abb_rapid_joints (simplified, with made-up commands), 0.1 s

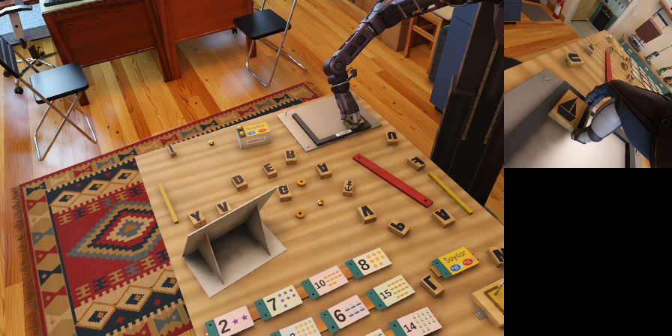R joints -44 45 29 82 101 -62 -94, 186 -447 33, -2 1 -100, 69 72 -1, 49, tips 12 6 105, 20 67 105, 5 67 105, -8 37 47, -18 35 43. Torso joints 852. Base. Camera 1416 -252 1005, -65 -31 -70, -37 92 -7
MoveAbsJ [-44.4,45.2,29.3,82.1,101.1,-62.1,-93.6], v10, fine, tool0;
g_MoveTo 49.1;
Set_thumb [12.4,5.7,104.5];
Set_index [19.8,67.5,105.3];
Set_middle [4.7,67.3,105.1];
Set_ring [-8.3,36.5,47.2];
Set_little [-18.4,34.9,43.1];
Set_torso [851.7];
Set_base [0.0,0.0,0.0];

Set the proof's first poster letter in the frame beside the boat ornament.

MoveAbsJ [-46.6,45.7,31.3,84.8,101.3,-62.3,-91.8], v150, fine, tool0;
g_MoveTo 69.5;
Set_thumb [13.4,-8.3,103.6];
Set_index [19.8,83.5,105.4];
Set_middle [4.7,83.3,105.1];
Set_ring [-8.3,34.5,49.2];
Set_little [-18.4,34.9,44.1];
Set_base [-0.2,-0.1,0.0];
